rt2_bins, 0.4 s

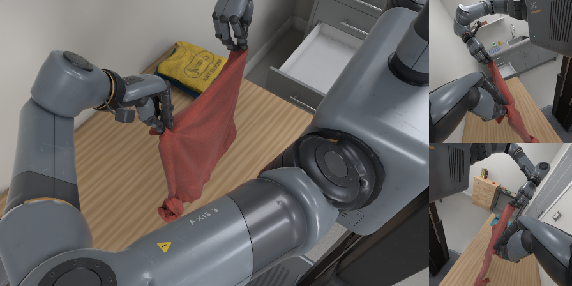R 372 -113 1299, -29 5 -96, 3 100 4, 0, tips 12 43 122, 23 46 123, 6 54 127, -13 48 121. L 373 157 1296, -28 -7 -96, -6 100 -5, 0, tips 13 -37 124, 24 -49 124, 6 -52 126, -13 -48 121. Base. Camera 79 460 1864, 28 -47 -83, -82 -57 4

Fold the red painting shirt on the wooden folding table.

0 102 126 120 129 140 128 255 128 128 128 128 128 128 128 128 128 128 128 128 102 126 121 128 141 127 255 128 128 128 128 128 128 128 128 128 128 128 128 128 128 128
